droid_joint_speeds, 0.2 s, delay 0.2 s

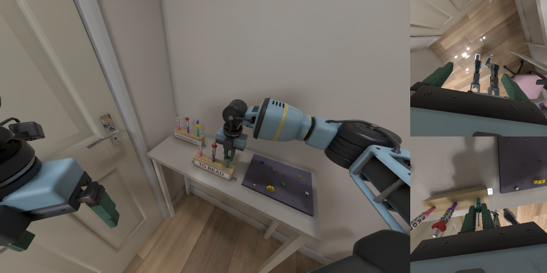R joints 111 38 -86 87 -94 91 -89, 567 -224 925, 0 0 -100, -67 -74 0, 14. L joints 154 44 -99 130 122 -87 83, 329 160 1097, 0 0 -100, 0 -100 0, 110. Torso joints 417. Base. Camera 193 -22 1339, 78 -20 -60, -25 -97 0

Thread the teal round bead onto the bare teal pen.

[-0.04, 0.00, -0.02, 0.00, -0.03, -0.04, 0.00, 0.91, 0.00, 0.00, 0.00, 0.00, 0.00, 0.00, 0.00, 0.00, 0.000, 0.000, 0.000, 0.00]
